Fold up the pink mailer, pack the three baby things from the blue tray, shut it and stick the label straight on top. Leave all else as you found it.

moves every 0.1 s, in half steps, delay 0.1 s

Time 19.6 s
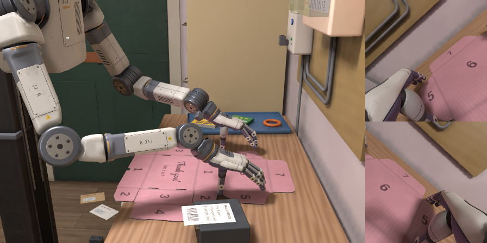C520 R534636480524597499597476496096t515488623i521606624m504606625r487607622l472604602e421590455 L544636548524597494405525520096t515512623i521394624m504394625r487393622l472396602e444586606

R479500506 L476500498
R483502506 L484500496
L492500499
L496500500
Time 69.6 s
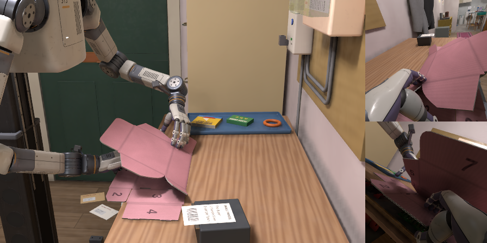C520 R456645528562572530572432514058t515510624i521583625m504584625r487583621l472586610e368588450 L482630558458585467450508586096t515513623i520400626m504394626r487394622l472397603e426575640

L502488500484482525500
L508484501482480524500
L510484501478480524500m500499499
L514486501478480524500i501502500
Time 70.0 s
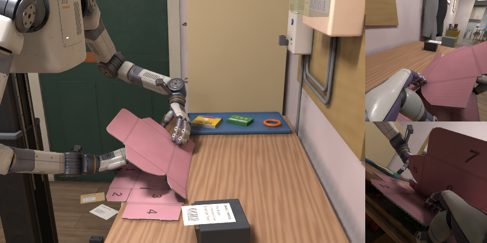C520 R456645528562572530572432514058t515510624i521583625m504583625r487583621l472586610e368588450 L482626558451572451437510577096t515513623i519407627m504395626r487394622l472397603e424576640

L518486502478478524500i501500500
L522486504477478526500i501499500
L526486506477480528500i501499500
L531484511479482528500t500498501i501501501m500502500r500501500l500499500
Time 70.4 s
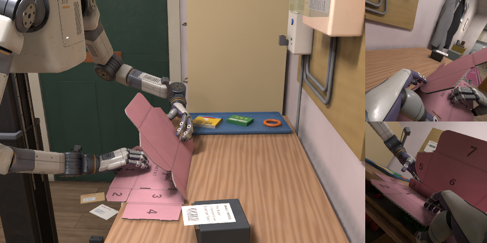C520 R456645528562572530572432514058t515510624i521583625m504583625r487583621l472586610e368588450 L485622558449554433425510565096t515512623i520406627m504394625r487394622l472397603e421578638

L535484515481484528500i500500501
L536488518483486527500t500496501i500496499m500504500r500504500l500502501
R501520490 L536494520488490525500t500494501i500497499m500501500
R499518492 L538498524490492523500t500486503i500503499m500504500r500505499l500503502
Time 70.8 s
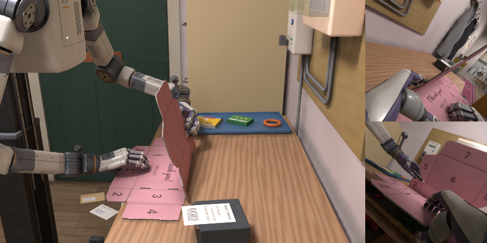C520 R456645528562572530572432514058t515510624i521583625m504583625r487583621l472586610e368588450 L491618561449534421417503556092t515509624i521405627m504397625r488397622l472398603e423580635

R497512494 L540500526490494523500t500477504i500508500m500506501
R492504497t498500499 L538502526490496521500t500477503i500511500m500507501r500506500l500506503
R486500497501502508500 L540504526494494520500t501472499i500513499m500509500r500505500
R478498494501508506500t499500500 L542510526499488514500t501479498i500510499r500504500l500504502
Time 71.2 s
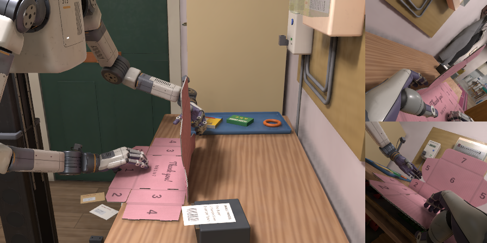C520 R456644528561573529573433513056t514510624i521583625m502579625r487583621l472586610e367587450 L499618566447520417415494552059t515484628i521415627m504404626r488403622l472402606e428580633

R475502486500518504500m501484496e460488520 L549516529505480509500t499518496i500492498r500505500l500503501
R474506473500526504500t501501500m501488497 L558524528514472503500t499511498i500502499m500516500r500517500l500512503
R480508456500524504500t502501500m501492498 L566528528518468500500t499512498i500499499m500510500r500512500l500508502
R486510436500518504500m501495499 L566530524520466498500t500502499
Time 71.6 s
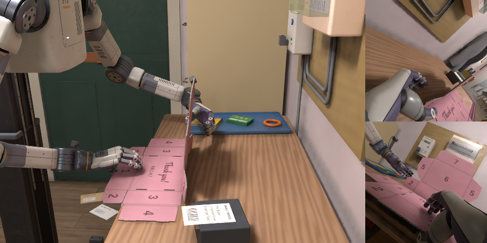C520 R452643525564574522575434504053t514510624i521583625m503572624r487583621l472586610e360586453 L510621572460522411409486538052t515485625i521419626m504417626r488416622l472412609e432579631

R493510431500512504500m500497499 L567526516516466496500l500502500
R494510435500510502500m500499500 L568520508515464493500e505504492
R496508453t500500501m499501501 L570514501509464491500l500502500e503508486
R498508474m499502501 L569508497505464488500
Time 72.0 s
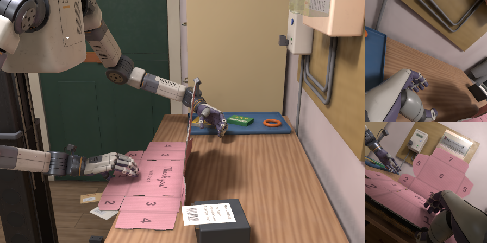C520 R450643514565574517575434499053t515510624i521583625m505574623r487583621l472586610e357583449 L523626575479532408402486517053t515487624i521419625m504419626r488418621l473415609e433580630

Rm499502501 L559504494503470490500
Rm499502501 L543502494503478492500
Rm499503501 L524502496502486496500
Rm499503501
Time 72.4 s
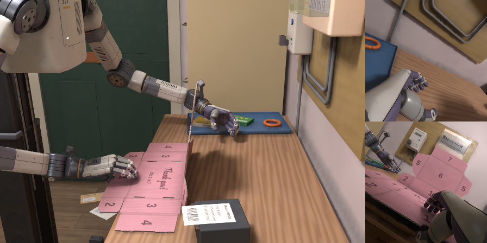C520 R450644511565574516575434498056t515510625i521583625m504579625r487583621l472586610e357582447 L536627574502536407400493495054t515488624i521419625m504419626r488418621l473416609e434582626

Rm500502500
Rm500502500
hold
L500500500
Rm501501500
R496500500
R486500499
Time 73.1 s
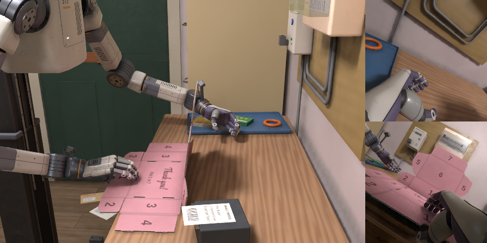C520 R450644511565575516576435498058t515510625i521583625m504583625r487583621l472586610e357582447 L537627574504536407400493493054t515488624i521419625m504419626r488418621l473416609e434583625

R477500492502498500500
R470500477502496500500
R476500460500496500500
R487500445
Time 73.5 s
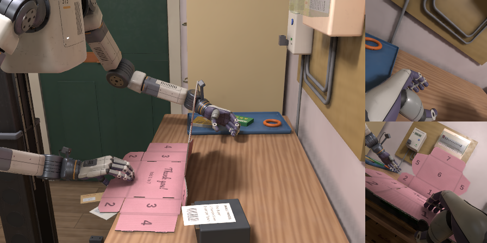C520 R446644509564575518576435498058t515510625i521583625m504583625r487583621l472586610e356580444 L537627574504536407400493493054t515488624i521419625m504419626r488418621l473416609e434583625

R499502446
R508504461e502488478
R512504479
hold
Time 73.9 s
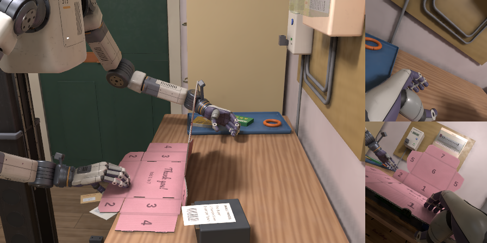C520 R445644499564574518576435499058t515510625i521583625m504583625r487583621l472586610e356576436 L537627574504536407400493493054t515488624i521419625m504419626r488418621l473416609e434583625

hold
hold
R502506500t500499499i500499500
R504512498t500505499i500496500m500498500r500497500l500497500
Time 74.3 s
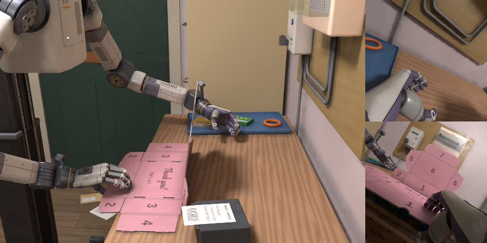C520 R446644498564574518576435499058t515510625i521583625m504584625r487583621l472586610e357576436 L537627574504536407400493493054t515488624i521419625m504419626r488418621l473416609e434583625

R506516499t501517498i500490500m500494500
R508516499t500515499r500498500l500495500
R508514499t500503500i500497500m499495500r500499500l500494500
R508514499t500499500i500495499m499492500r500499500l500492500
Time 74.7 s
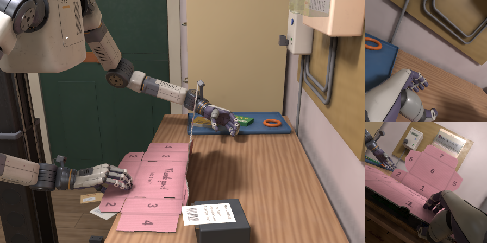C520 R446645498566573517574433499041t516524623i521578625m505583624r488582621l472581610e358577436 L536627574504536407400493493054t515488624i521419625m504419626r488418621l473416609e434583625

R510512499i500495500
R510510497501498508500l500496500
R512508497501500514500r500499500
R512506497500502520500
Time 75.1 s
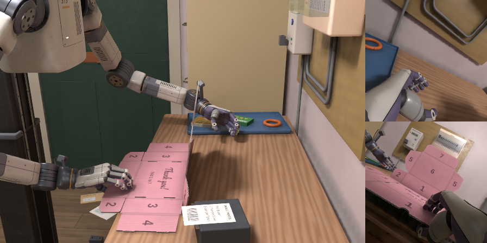C520 R447644498566573518574433499041t516522623i521575625m505580624r488582621l472574610e358577436 L536627574504536407400493493054t515488624i521419625m504419626r488418621l473416609e434583625

R512504499502502526500t500501500i500496499m499494501l500499500
R512502499501504532500r500499500
R512500499503504536500t500502500i500497500
R514500499502504538500t500503500
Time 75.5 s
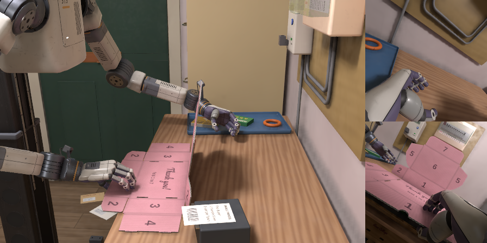C520 R449643498553583516584446498040t515522624i521574625m505579624r488581621l472573610e354576438 L536627574504536407400493493054t515488624i521419625m504419626r488418621l473416609e434583625

R516498498504504541500t501505500r500499500e508506501
R516498498506504543500t501506499i500496499m499495501l500499500
R516498498506504545500m500494500
R514498499506504547500
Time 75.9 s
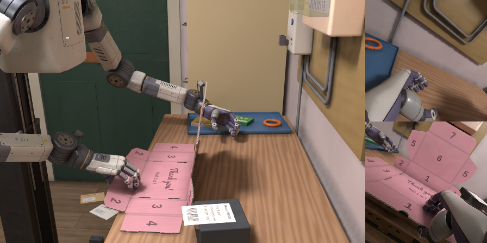C520 R451641498535592517594466494040t515521624i521574625m504578624r488580621l472573610e353576439 L536627574504536407400493493054t515488624i521419625m504419626r488418621l473416609e434583625

R512500499506502547500t501507499i499496499r500499500
R512502499506502547500t501509499i499496500
R512504499506500545500
R512506499506500545500t502511499i500496500
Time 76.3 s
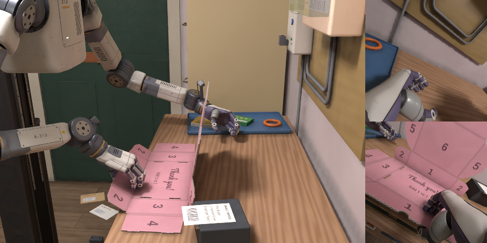C520 R453638498506598520600496492038t515522623i521572625m505577624r488579620l472572610e367579431 L536627574504536407400493493054t515488624i521419625m504419626r488418621l473416609e434583625

R510506497506498545500t502512498i500495499m499495500r499499501
R510508497506496545500e578508485
R508508499506494541500t501513498i500494499m500494500r500499501
R504506498505494535500
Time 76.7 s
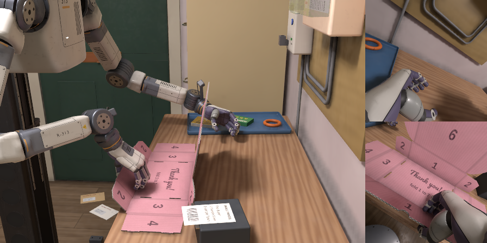C520 R454637498483596522598519493034t515524623i521570625m504575624r488577620l472572610e381581428 L536627574504536407400493493054t515488624i521419625m504419626r488418621l473416609e434583625

R500504500504496522500t501514497i500494498r500499501
R498504500i500492498m500494499r500498501
R496504502t500515497i499489498m500490498l500497500
R496506502501500506500i499488497m500489497r500498500
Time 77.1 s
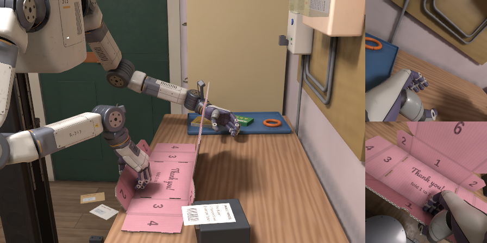C520 R455635498470592523595532496029t516529622i521570625m504576625r488575621l472572610e388581427 L537627574504536407400493493054t515488624i521419625m504419626r488418621l473416609e434583625

R496510502t500513497i499487497m500488497r500497500
R496518500t500513497i500485497m500486497l500498500
R496522500t501512497i500486497m500488497r500497500
R492524499t501512497i500486497m500488497r500497500l500497500
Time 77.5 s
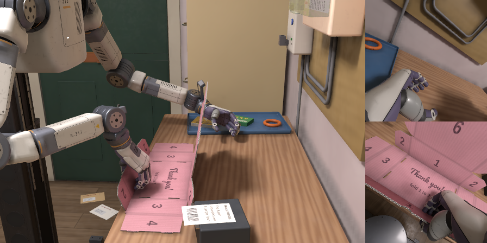C520 R456636498470592524595532496015t516537621i521565624m504569625r488570621l472568610e388581427 L537627574504536407400493493054t515488624i521419625m504419626r488418621l473416609e434583625

R490524501t500511496i500486496m500490497r500498500l500496500
R490522501t500511497i499487496m500491498r500500501l500496500
Rt502514495i499490497m500494499r499500501l500497500
Rt502515494i499490497
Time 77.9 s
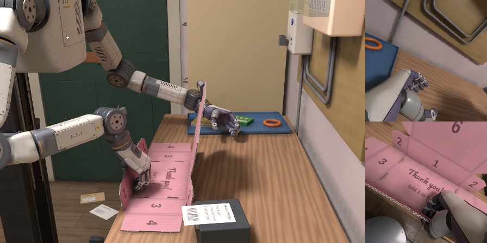C520 R456637498470593523595531496005t516542619i521559623m504563623r488564620l472564610e388581428 L536627574504536407400493493054t515488624i521419625m504419626r488418621l473416609e434582625

Rt502515493i500489496m500494498r500500501
Rt502516492r500499501
hold
R486518501t502517492i499488496r500499500
R486514501t503518491i499487496m500493498r500498500
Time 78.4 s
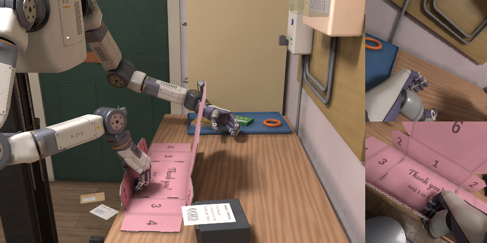C520 R456637498470593523595531496003t516543619i521559623m504563623r488562620l472563610e388581428 L536627574504536407400493493054t515488624i521419625m504419626r488418621l473416609e434583625

R486508501
R490500499t503522489i500484494m501490497l500497500
R492496499
R496494500t503523488i499483494m500490497r500498500l500496500
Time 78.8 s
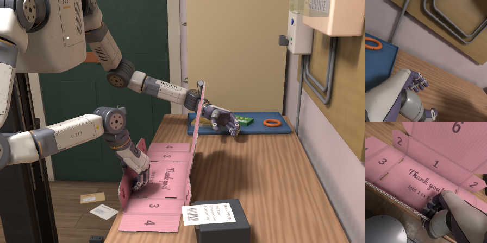C520 R455637498469592523595533496003t516543620i520559623m504562624r488561620l472563610e388581428 L537627574504536407400493493054t515488624i521419625m504419626r488418621l473416609e434583625

R498498500t502518492i498486496m500492498
R500506500t501514494i499489497m500493498r500499500
R500512500t502518491i500487495r500499500
R500518500t503522489i499486494m500493497r500498499
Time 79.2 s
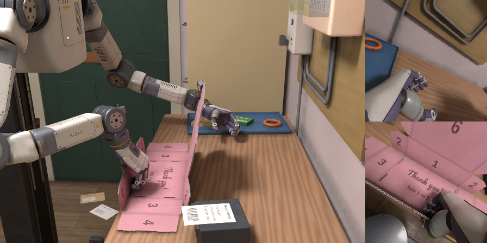C520 R455636498468592523594534496002t516542621i521558624m504560625r488560621l472558610e388581427 L537627574504536407400493493054t515488624i521419625m504419626r488418621l473416609e434583625

R498518500t503519491i499488495m500494497r500498500
R498520500t503523489i499487495r500498500
Rt504526486i500486494m500493497
Rt503525487i499485494r500498499
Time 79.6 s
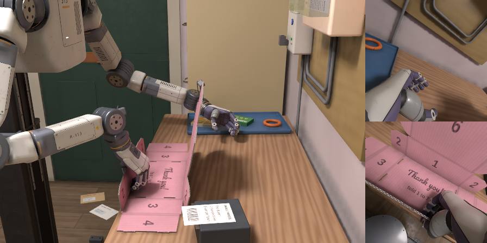C520 R455637498469592524594533497001t516542621i520556624m504559624r488559620l472558610e388581428 L536627574504536407400493493054t515488624i521419625m504419626r488418621l473416609e434582625

hold
Rm501493497r500498500
hold
hold
L491502491498498498500
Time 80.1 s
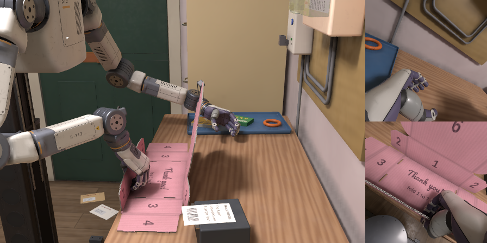C520 R455637498469592524594533497000t516542621i519555623m504558623r488557620l472558610e388581428 L536627574504536407400493493054t515488624i521419625m504419626r488418621l473416609e434583625

L478504480496498498500
L459508466492496495500
L450508457491494493500r500499500
L440510450491494493500
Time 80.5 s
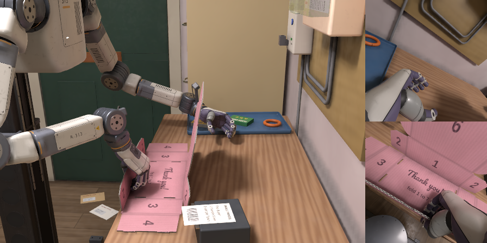C520 R455637498469592524594533497000t516541621i519555623m504558623r488557620l472558610e388581428 L531628569507532406400496492054t515488624i521419625m504419626r488418621l473416609e429585624

L443510448491494493500
L447508445490494495500
L455506441
L458502452498500498500e461508486
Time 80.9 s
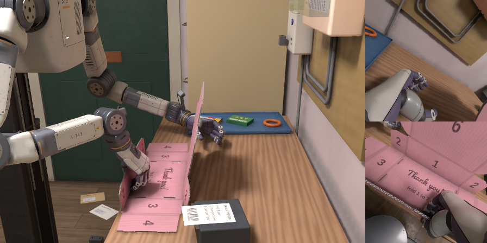C520 R455637498469592524594533497000t516541621i519555623m504558623r488557620l472558610e388581428 L519629558512526404401499487054t515488624i521419625m504419626r488418621l473416609e416590617

L453502465e462502498
L446500479498508500500
L441500484498514500500t500501500
L446498477500516500500
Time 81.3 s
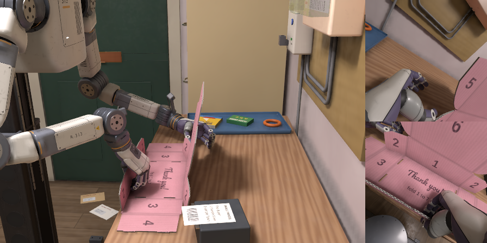C520 R455637498469592524594533497000t516542621i519555623m504558623r488557620l472558610e388581428 L509629552509525404400500491053t515487624i521419625m504419626r488418621l473416609e408591616

L451498465500518500500t500496500i500505500m500505500r500505500l500504500
L460500452500518500500t500495500m500506500
L471500443500518500500t500496500i500505500m500506500r500505500l500504500
L486500440500512500500t500496500i500505500m500506500r500505500l500504500
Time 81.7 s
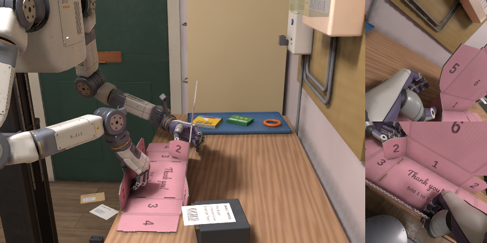C520 R455637498469592524594533497000t516541621i519555623m504558623r488557620l472558610e388581428 L499629544497526403400500503044t515483624i521423625m504424626r488422621l473420609e404590617

L497500443500508500500t500496500i500505500m500506500r500505500l500505500
L505502448t500496500i500505500m500506499r500505500l500504500e521506486
L511500453t500496500i500505500m500506499r500505500l500504500e523506486
L507500467498500502500t501501500i500505500m500505500r500505500l500505500e511506485
